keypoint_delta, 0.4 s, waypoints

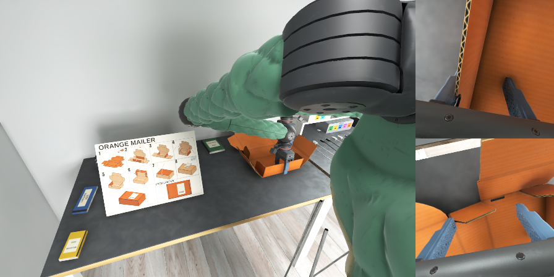R 463 614 1001, 6 99 -15, 32 -16 -93, 93. L 401 682 827, 3 99 -10, -32 11 94, 59. Base. Camera 700, 0 51 86, 100 -1 0

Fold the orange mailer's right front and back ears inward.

R515491450500498499496506511 L499513503501502497503496489 B500500500
